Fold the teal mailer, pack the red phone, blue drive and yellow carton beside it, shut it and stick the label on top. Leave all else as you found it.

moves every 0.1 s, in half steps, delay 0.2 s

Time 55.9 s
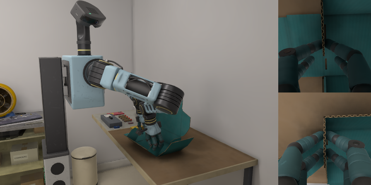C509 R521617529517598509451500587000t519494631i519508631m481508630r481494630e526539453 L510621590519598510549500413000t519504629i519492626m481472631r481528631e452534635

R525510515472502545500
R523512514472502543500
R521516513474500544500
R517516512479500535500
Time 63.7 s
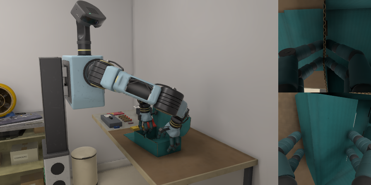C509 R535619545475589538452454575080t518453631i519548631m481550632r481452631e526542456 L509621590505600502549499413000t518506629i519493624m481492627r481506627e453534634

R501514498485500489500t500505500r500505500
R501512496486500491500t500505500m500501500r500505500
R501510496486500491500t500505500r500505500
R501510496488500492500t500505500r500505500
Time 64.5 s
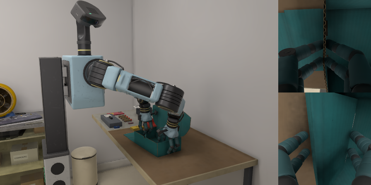C509 R536624544486596522448474581071t518464631i519552631m481553632r481463631e528541463 L509621590505600502549499413000t518506629i519493624m481492627r481506627e453534634

R501508498488500492500t500505500r500505500
R499508496490500492500t500505500r500505500
R499508496492500493500t500505500i500499500m500501500r500505500
Rt500505500r500505500
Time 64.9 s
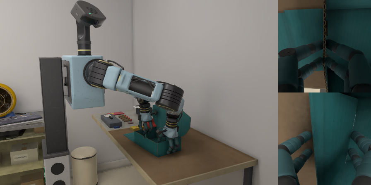C509 R537626543490598516447481583067t518470631i519553631m481554631r481468631e528541466 L509621590505600502549499413000t518506629i519493624m481492627r481506627e453534634

R501504496t500505500r500505500
Rt500500499r500505500e502494505
R501502496t500499500r500506500
R501502496r500506500
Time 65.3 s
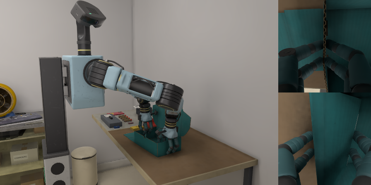C509 R537627542493599512446486583063t518475631i519555630m481556631r481474631e528541467 L509621590505600502549499413000t518506629i519493624m481492627r481506627e453534634

R502500494t500507499i500487502m500489502r500510497
R503500492t500520493i500464500m500465500r500528488
R503500492t500531485i500444490m500445491r500542474
R502498494t500528484i500444485m500445486r500543470
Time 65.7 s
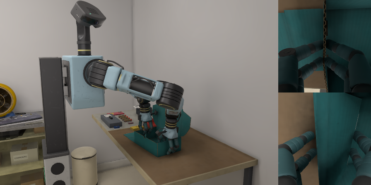C509 R537627542493599512446486583063t518476631i519555630m481555631r481478631e529540467 L509621590505600502549499413000t518506629i519493624m481492627r481506627e453534634

R501498496t500521489i500457480m500459482r500535474
R501498498t500522490m500466482r500536474
R501498496t500519494i500471483m500473484r500533477
Rt500518493i500470482
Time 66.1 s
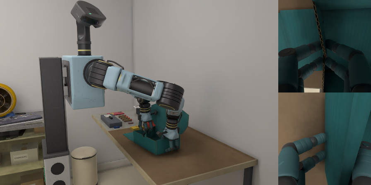C509 R538627540493599512447486583002t518499622i519517629m481517629r481498624e529540466 L509621590505600502549499413000t518506629i519493624m481492627r481506627e453534634

Rm500471483
Rt500516490i500467480m500469482r500530474
Rr500530474
R497496503502500501500
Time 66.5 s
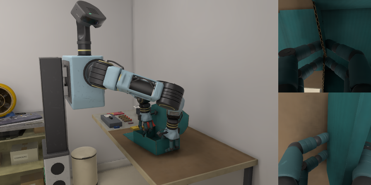C509 R539628540493599511447487583002t518502625i519520629m481520629r481502626e529540466 L509621590505600502549499413000t518506629i519493624m481492627r481506627e453534634

hold
R497496503506500502500t500508496i500481492m500483493r500517489
R496494505509500505500t500501500i500501500m500499500r500499500
R494492504517500512500t500498500i500502500m500502500r500498500
R496488505530500519500t500496500i500504500m500504500r500496500
R497488501538500524500
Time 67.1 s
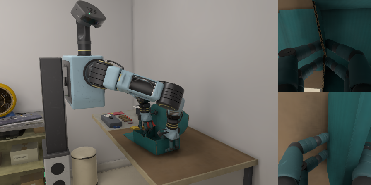C509 R539627540492599512447486583003t518502625i519521630m481521630r481501626e529540466 L509621590505600502549499413000t518506629i519493624m481492627r481506627e453534634

R501488498542500527500
R501488496542500527500 L499504497
R501490498542500527500r500503498
R500494500535500522500t500502499
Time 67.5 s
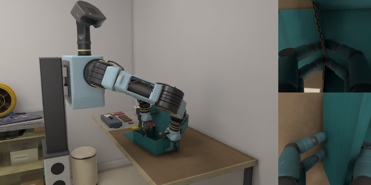C509 R538626540481594529449465579013t518496626i519525630m481525630r481495628e527542458 L509621590505600502549499413000t518506629i519493624m481492627r481506627e453534634

R500496500523500514500i500497500m500497500r500504498
Rt500503499i500496500m500496500
Rt500503498i500495499m500495499r500505497
Rt500504498i500494499m500494499r500506497
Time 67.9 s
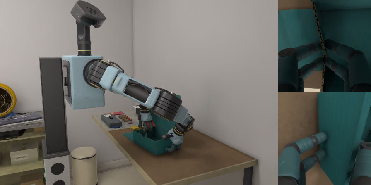C509 R538625541470583546455445570014t518496626i519526630m481526630r481494627e524546453 L509621590505600502549499413000t518506629i519493624m481492627r481506627e453534634

Rt500505498i500494499m500494499r500507497
Rt500493504i500498500m500499500r500496502
R498498499t500495504i500495500m500496500r500499502
Rt500499502i500492499m500492499r500505499
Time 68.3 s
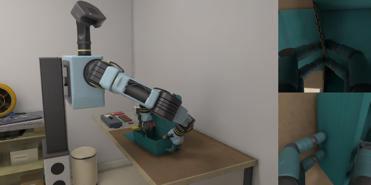C509 R538625541470583547455444570013t518495626i519524630m481523630r481494627e524546453 L509621590505600502549499413000t518506629i519493624m481492627r481506627e453534634

R498502499t500504498i500492498m500491498r500509496
R498502499m500493498
R498506499t500504498
R498510499i500496499m500496499
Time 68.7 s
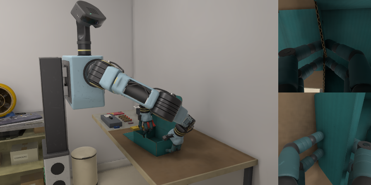C509 R538625541469583547455444570013t518491629i519520630m481520630r481491629e523546453 L509621590505600502549499413000t518506629i519493624m481492626r481506627e453534634

R498514499
R496520499
R496526499
R496528499
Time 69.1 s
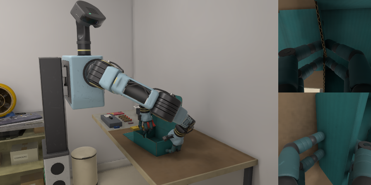C509 R538626541470583548455444569012t518493628i519521629m481520630r481493628e523547453 L509621590505600502549499413000t518506629i519493624m481492626r481506627e453534634

R496530501t500499501i500491498m500491498r500504499
R496532501
R496532501
R496532501
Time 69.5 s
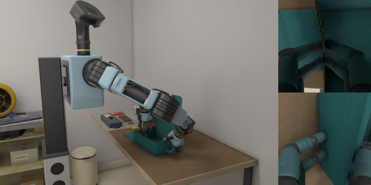C509 R539627540470583548455444570011t518495627i519523629m481522629r481496626e523547454 L509621590505600502549499413000t518506629i519493624m481492626r481506627e453534634

hold
R496528501
R496518501e500504506
R494508500
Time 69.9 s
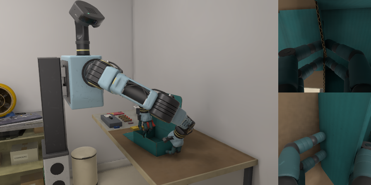C509 R539627541471583548455444570012t518494627i519522629m481522629r481496625e523548454 L509621590505600502549499413000t518506629i519493624m481492626r481506627e454534634

R494500500
R494492500
hold
R496494499t500502500i500494499m500494499
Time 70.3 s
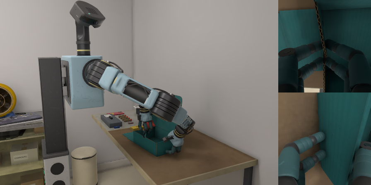C509 R539627541471583547455444570011t518493628i519520629m481520629r481495626e523547454 L509621590505600502549499413000t518506629i519493624m481492626r481506627e453534634

hold
hold
hold
Rt500502499i500497499m500496499r500504499 L496486499501498496500t499492496i500511494m500512494r500490495
R496494499502500501500t500501500i500499500m500499500r500501500 L496468499504496493500t500497498i500504498m500504498r500496498
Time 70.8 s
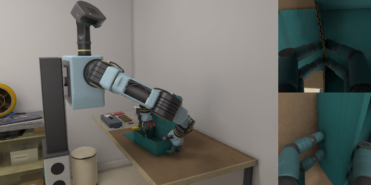C509 R538626541470583547455445570011t518492629i519519630m481519630r481494627e524546454 L509621590505600502549499413000t518506629i519493624m481492626r481506627e453534634

R488480498489500494500t500499500i500501500m500501500r500499500 L495454496508494490500t500501500i500499500m500499500r500501500
R478462497474500483500t500496500i500503500m500503500r500497500 L495448496508494488500t500503500i500497500m500497500r500503500
R476448496457500472500t500494500i500506500m500506500r500495500 L495446496508494488500t500505500i500495500m500495500r500505500
R476438502447500465500t500489501i500506500r500488502 L494446500508494488500t500523501i500477504m500479503r500521502
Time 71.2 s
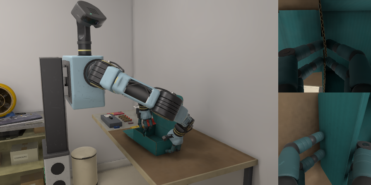C509 R538625540472585544454448572012t518491629i519520630m481519630r481493627e524545453 L509616590509600504551499414000t518508629i519491625m481491627r481507627e452532635

R478418522447500465500t500490502i500503501m500502501r500488503 L485448514t500533502i500464506m500466504r500532503
R474404550454500467500t500492502i500499501m500499501r500490503e530436599 L473452531505498498500t500540502i500455506m500458504r500541503
R469430591461500472500r500494502 L457456551504498501500t500536501i500454500m500459501r500539503
R465478621468500476500t500498501r500497502 L446462566507498504500t500537493i500455489m500456490r500543493
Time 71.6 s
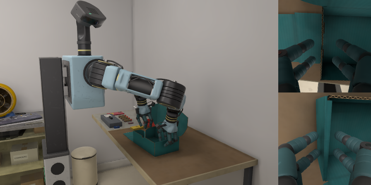C509 R534614541488597519448478582028t518481630i519525630m481524630r481482629e528536458 L508607591515599509553500415049t518533631i519468630m481469631r481529630e450528638

R471544610478500484500r500498501 L440472577509498510500t500540483i500458481m500456481r500544483
R478592577t500499500 L435482584513498513500t500533482r500536481e437476525
R487606538 L435488584514496515500m500481487
R494594511501500498500 L434490581516496516500
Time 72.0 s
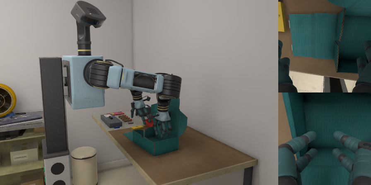C509 R530612558499600501446499584029t518478631i519523631m481523631r481478631e530532482 L499601602512598513554504416111t518581623i519416621m481418622r481578624e440524643

R498562499 L436492582516496514500
L437496584518496517500
Rm500501500 L441500586522496522500
L445504587526496530500
